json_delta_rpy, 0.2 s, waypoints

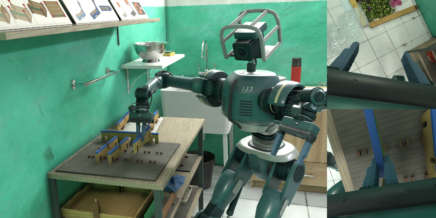R 422 -311 114, 26 22 -94, 61 -79 -1, 11. L 339 415 228, 55 -1 -83, -2 -100 1, 84. Base. Camera 1273 1058 681, -57 -78 -26, -80 59 -3

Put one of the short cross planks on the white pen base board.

{"right": {"position": {"x": -19.6, "y": -50.3, "z": 44.9}, "rotation": {"roll": -0.5, "pitch": -0.1, "yaw": -11.5}, "grip": 0.00}, "left": {"position": {"x": -0.3, "y": -0.2, "z": 0.0}, "rotation": {"roll": -0.2, "pitch": 0.3, "yaw": 0.2}}, "base": {"forward": -0.2, "left": -0.1, "turn_left": 0.0}}
